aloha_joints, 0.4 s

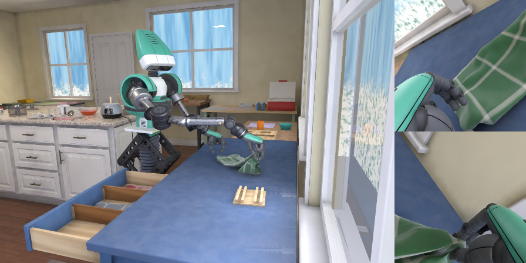R joints 63 39 -54 57 73 -44 -20, 693 -291 923, 16 1 -99, 90 41 15, 0, tips 15 40 126, 25 50 126, 7 52 127, -10 43 56, -22 42 51. L joints 37 -2 -64 91 -15 -109 85, 438 -61 878, 8 6 -100, -86 -50 -10, 36, tips 15 -22 124, 24 -72 125, 6 -72 125, -10 -41 66, -21 -39 60. Torso joints 306. Base. Camera 850 -1639 1329, -31 93 -20, 95 31 -3
[0.643, -0.038, -1.115, 1.596, -0.265, -1.908, 1.485, 0.37, 0.015, -0.022, 0.124, 0.024, -0.072, 0.125, 0.006, -0.072, 0.125, -0.010, -0.041, 0.066, -0.021, -0.039, 0.060, 1.102, 0.675, -0.946, 0.987, 1.274, -0.772, -0.342, 0.00, 0.015, 0.040, 0.126, 0.025, 0.050, 0.126, 0.007, 0.052, 0.127, -0.010, 0.043, 0.056, -0.022, 0.042, 0.051, 0.306, 0.000, 0.000, 0.000]

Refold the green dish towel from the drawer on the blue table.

[0.602, -0.057, -1.076, 1.511, -0.239, -1.839, 1.524, 0.37, 0.015, -0.021, 0.124, 0.024, -0.072, 0.125, 0.006, -0.072, 0.125, -0.010, -0.041, 0.066, -0.021, -0.039, 0.059, 1.102, 0.675, -0.946, 0.987, 1.274, -0.772, -0.342, 0.00, 0.020, 0.080, 0.105, 0.018, 0.033, 0.117, 0.004, 0.032, 0.114, -0.010, 0.043, 0.056, -0.021, 0.042, 0.051, 0.306, 0.000, 0.000, 0.000]
